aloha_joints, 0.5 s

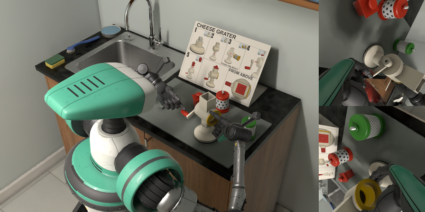R joints 44 31 -43 105 -103 62 -54, 489 56 138, 0 100 0, 35 0 -94, 67, tips 12 7 124, 24 88 126, 6 88 125, -10 43 56, -22 42 51. L joints 9 36 15 118 92 -93 103, 414 190 164, 0 -100 0, -40 0 92, 38, tips 15 -9 124, 16 -81 126, 6 -43 74, -10 -40 66, -22 -39 59. Torso joints 299. Base. Camera -317 -853 1201, 40 66 -63, 84 -54 -4
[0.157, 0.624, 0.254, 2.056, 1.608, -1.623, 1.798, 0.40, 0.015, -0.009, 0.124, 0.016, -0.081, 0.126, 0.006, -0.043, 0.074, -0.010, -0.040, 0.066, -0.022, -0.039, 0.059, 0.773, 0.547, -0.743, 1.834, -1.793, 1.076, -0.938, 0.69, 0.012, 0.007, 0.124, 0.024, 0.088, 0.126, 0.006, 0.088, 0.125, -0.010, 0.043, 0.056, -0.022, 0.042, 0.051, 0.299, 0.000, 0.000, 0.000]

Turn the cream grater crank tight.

[0.156, 0.624, 0.249, 2.051, 1.605, -1.624, 1.797, 0.43, 0.015, -0.009, 0.124, 0.014, -0.088, 0.124, 0.006, -0.043, 0.074, -0.010, -0.040, 0.065, -0.021, -0.039, 0.059, 0.779, 0.546, -0.745, 1.833, -1.793, 1.085, -0.930, 0.54, 0.019, 0.030, 0.122, 0.023, 0.076, 0.125, 0.006, 0.077, 0.124, -0.010, 0.042, 0.056, -0.021, 0.041, 0.052, 0.299, 0.000, 0.000, 0.000]
